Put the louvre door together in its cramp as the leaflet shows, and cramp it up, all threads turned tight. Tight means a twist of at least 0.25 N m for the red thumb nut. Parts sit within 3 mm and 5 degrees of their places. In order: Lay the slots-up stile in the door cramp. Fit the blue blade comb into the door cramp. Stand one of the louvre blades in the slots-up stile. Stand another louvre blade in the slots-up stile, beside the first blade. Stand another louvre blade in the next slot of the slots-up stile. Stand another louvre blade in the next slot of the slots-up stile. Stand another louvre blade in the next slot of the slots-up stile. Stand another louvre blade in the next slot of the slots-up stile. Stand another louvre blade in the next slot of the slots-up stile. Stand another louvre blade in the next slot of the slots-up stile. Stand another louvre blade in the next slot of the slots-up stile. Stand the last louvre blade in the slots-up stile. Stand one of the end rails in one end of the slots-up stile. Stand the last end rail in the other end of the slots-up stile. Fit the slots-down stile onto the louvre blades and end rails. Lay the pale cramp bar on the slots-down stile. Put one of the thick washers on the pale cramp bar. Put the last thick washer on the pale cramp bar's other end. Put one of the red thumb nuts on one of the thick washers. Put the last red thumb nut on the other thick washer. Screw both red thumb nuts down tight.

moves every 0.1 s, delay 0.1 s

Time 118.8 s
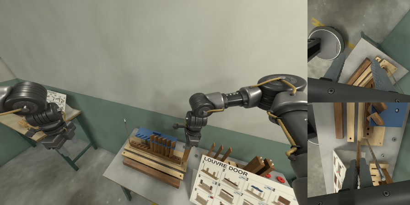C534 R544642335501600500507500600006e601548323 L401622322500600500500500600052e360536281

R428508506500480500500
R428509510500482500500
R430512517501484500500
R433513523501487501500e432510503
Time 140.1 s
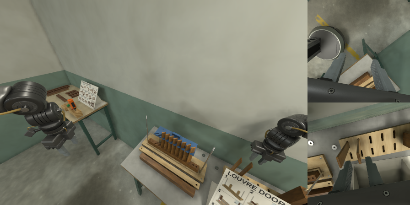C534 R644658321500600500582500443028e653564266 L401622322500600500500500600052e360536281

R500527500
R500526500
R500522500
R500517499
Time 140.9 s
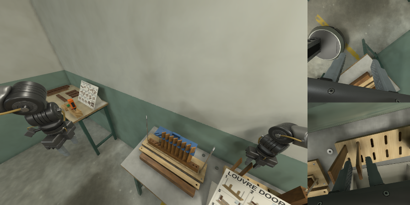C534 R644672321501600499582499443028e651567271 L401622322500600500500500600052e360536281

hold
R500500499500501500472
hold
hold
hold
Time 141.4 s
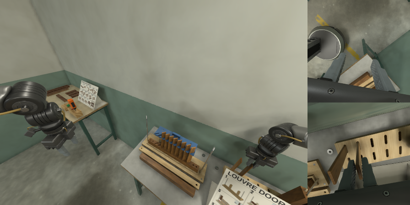C534 R644672321501600500582499442008e651567271 L401622322500600500500500600052e360536281

hold
hold
R500498500
R500488500
R500477500
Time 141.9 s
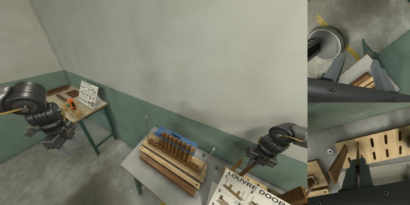C534 R644671321501600500582499442006e651567271 L401622322500600500500500600052e360536281

R499472500
R497473499500499500500
R488478496500496500500
R477481493500493500500
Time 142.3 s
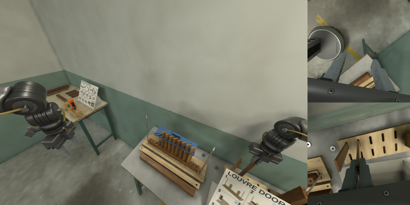C534 R643661321501600500582499443006e652565268 L401622322500600500500500600052e360536281

R463486490500489500500
R452487490500484501500
R441487491499479501500
R436485493499476501500e489491526
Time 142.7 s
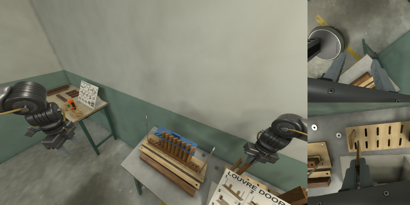C534 R628655317501600500591500457006e652564266 L401622322500600500500500600052e360536281

R432482497499474500500e484487538
R431480499500473500500e479486544
R434481501499473500500e475487548
R439483502499475501500e470480548
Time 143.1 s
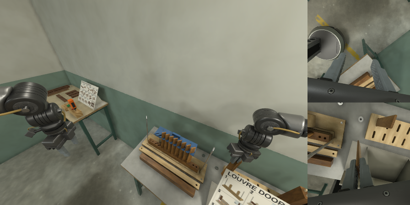C534 R603649317501600501600499490006e647561279 L401622322500600500500500600052e360536281

R441484504499476501500e465477549
R440484505500475501500e459477549
R436485507500474500500e452481551
R433486510499472500500e441475551
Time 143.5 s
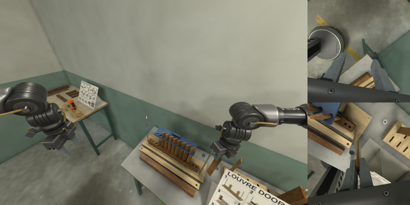C534 R580643319500600500597500524006e635553298 L401623322500600500500500600052e360536281

R430489514499472500500e433476549
R429493517500472501500e433482542
R429498520500473501500e432493537
R431503524500474501500e432499531
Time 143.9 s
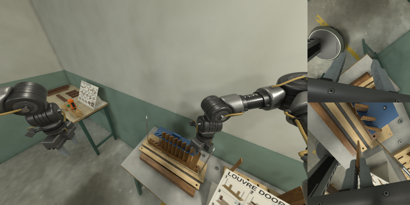C534 R553639325501600500582500557006e611545317 L402622322500600500500500600052e360536281

R434507528500475501500
R436512531500475501500
R439515536501474501500
R442518541501473500500
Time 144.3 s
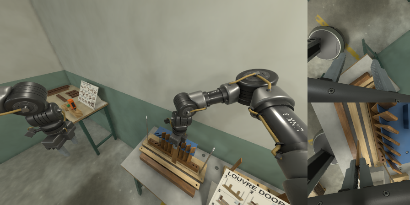C534 R525643338500600499554501584006e579547330 L402622322500600500500500600052e360536281

R447519547501470500500
R453520552501468501500
R461520557501466501500
R469519558501465501500
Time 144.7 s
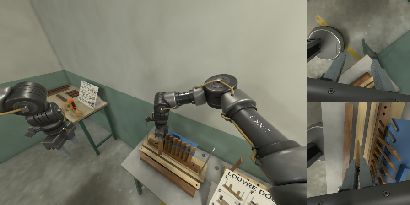C534 R508650354500600499521501598006e561552332 L402622322500600500500500600052e360536281

R478514550501470500500
R486510538502478500500
R494505522502488500500
R500501510501495500500
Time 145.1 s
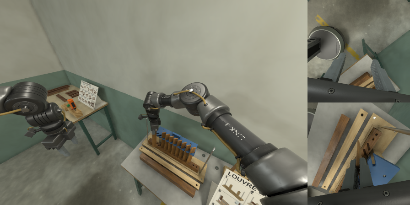C534 R500655371501600499485501599006e540559330 L402622322500600500500500600052e360536281

hold
hold
hold
hold
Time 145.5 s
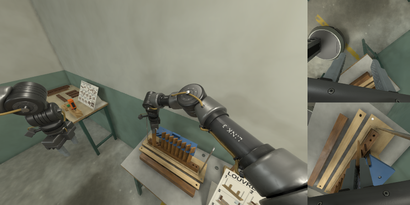C534 R500655373501600500482500598006e537560330 L401622322500600500500500600052e360536281

R505500501
R510499502501500500500
R515499503
R517499503
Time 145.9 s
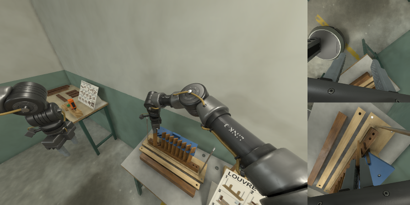C534 R502655373501600500482500598006e539559330 L402622322500600500500500600052e360536281

R519500503
R519500503
R516503503
R511506503
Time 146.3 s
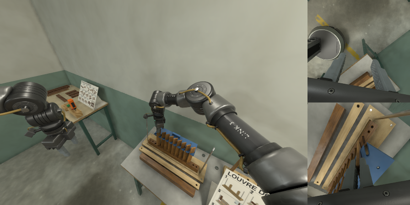C534 R509655374500600500482500598006e545558331 L401622322500600500500500600052e360536281

R506509501e504511501
R503509500e503512502
R501510500
R500510500
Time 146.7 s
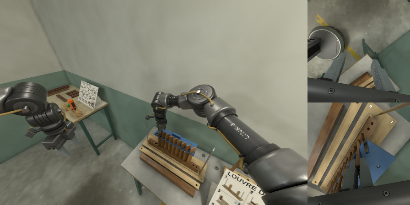C534 R511658375500600501482500598006e548562332 L402623322500600500500500600052e360536281

R500507500
hold
hold
hold
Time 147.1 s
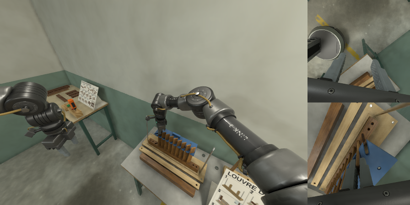C534 R511660375500600500482500598006e547564332 L402622322500600500500500600052e360536281

R501502500
R501502500500500500522
hold
hold
hold
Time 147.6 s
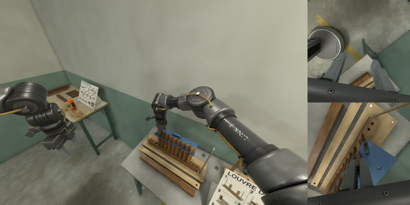C534 R511660375500600500482500598011e548564332 L402622322500600500500500600052e360536281

hold
hold
R500492499
R500481499
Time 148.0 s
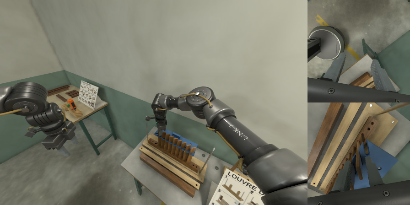C534 R511661375500600500482500598028e547564332 L402622322500600500500500600052e360536281

R500471500500503500500
R501468499500508500500
R510469495500518500500
R523472490500530500500
